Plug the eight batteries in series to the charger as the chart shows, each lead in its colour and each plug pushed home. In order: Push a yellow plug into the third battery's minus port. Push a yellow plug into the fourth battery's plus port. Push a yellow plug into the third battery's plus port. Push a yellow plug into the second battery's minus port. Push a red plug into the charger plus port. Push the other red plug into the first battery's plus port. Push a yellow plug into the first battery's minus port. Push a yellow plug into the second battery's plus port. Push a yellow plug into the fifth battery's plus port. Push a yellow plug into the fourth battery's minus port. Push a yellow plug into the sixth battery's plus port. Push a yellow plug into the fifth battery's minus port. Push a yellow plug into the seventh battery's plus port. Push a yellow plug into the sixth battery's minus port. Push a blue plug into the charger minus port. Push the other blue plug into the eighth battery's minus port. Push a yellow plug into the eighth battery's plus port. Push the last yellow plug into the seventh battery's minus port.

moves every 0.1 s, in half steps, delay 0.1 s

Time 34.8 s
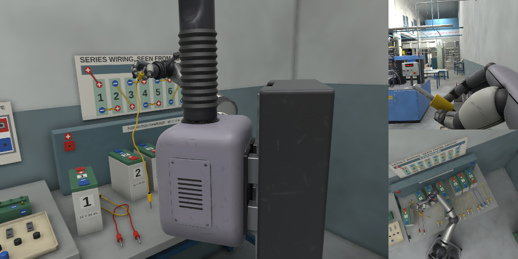C512 R456500478498540409412455482005t512525604i513549605m506537553r492537546e524532481

hold
hold
hold
hold
hold
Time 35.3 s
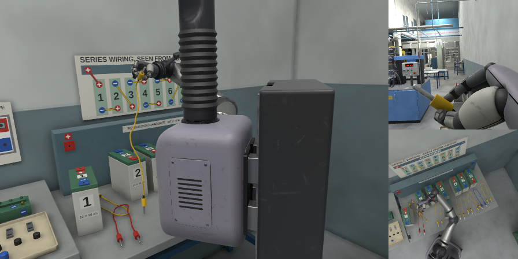C512 R456500478498540409412455482005t512525604i513549605m506537553r492537546e524532481

hold
hold
hold
hold
hold
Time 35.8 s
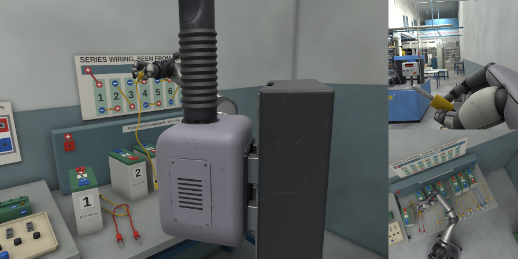C512 R456500478498540409412455482005t512525604i513549605m506537553r492537546e524532481

hold
Rt503511497
hold
hold
hold
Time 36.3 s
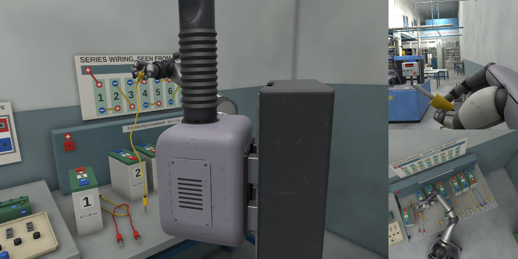C512 R456500478498540409412455482005t513525604i513549605m506537553r492537546e524532481

hold
hold
hold
hold
hold
